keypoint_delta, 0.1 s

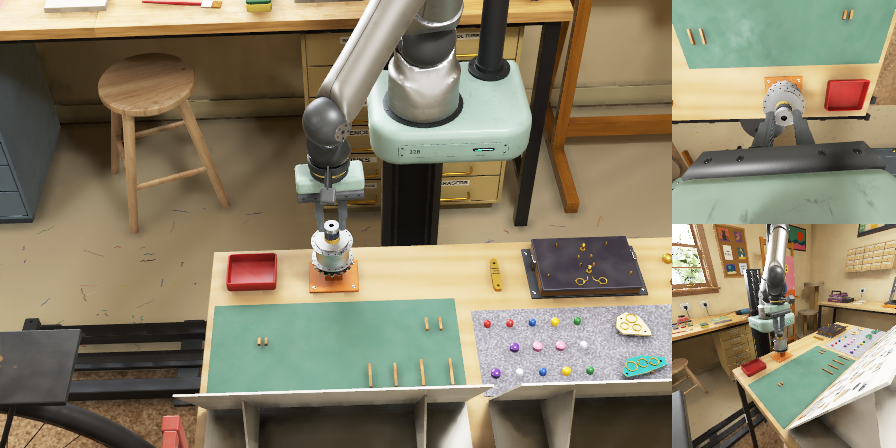R -40 1125 1113, 0 100 0, -100 0 -8, 25. Base. Camera 1266, -2 71 70, 100 3 0

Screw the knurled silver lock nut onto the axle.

R500501500494499498506499502
